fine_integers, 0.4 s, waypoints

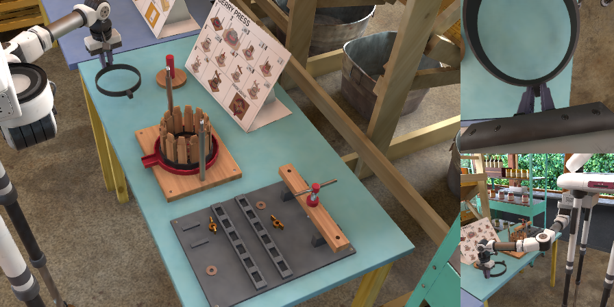R 528 561 41, 0 1 -100, -99 -14 -1, 13. Base. Camera 276 -909 1135, 31 61 -73, 91 -42 3
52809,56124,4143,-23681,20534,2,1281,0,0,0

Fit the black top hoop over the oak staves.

49594,44208,13322,-26920,16188,-119,20,1,-1,-1
